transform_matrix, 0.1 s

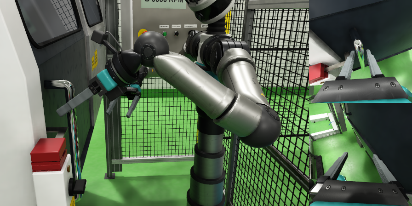R 354 -66 1012, 39 72 -57, 86 -50 -4, 80. L 448 371 1188, 78 -23 -58, -28 -96 -1, 36. Camera 317 971 1392, -9 -95 -31, -100 9 1
right matrix: 0.316 0.863 0.394 0.354 0.473 -0.503 0.723 -0.066 0.823 -0.042 -0.567 1.012; gripper: 0.080
left matrix: 0.555 -0.281 0.783 0.448 -0.167 -0.960 -0.225 0.371 0.815 -0.006 -0.580 1.188; gripper: 0.036

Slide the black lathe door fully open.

right matrix: 0.315 0.863 0.394 0.354 0.473 -0.503 0.723 -0.066 0.823 -0.042 -0.567 1.012
left matrix: 0.555 -0.281 0.783 0.450 -0.167 -0.960 -0.225 0.370 0.815 -0.006 -0.580 1.188; gripper: 0.016
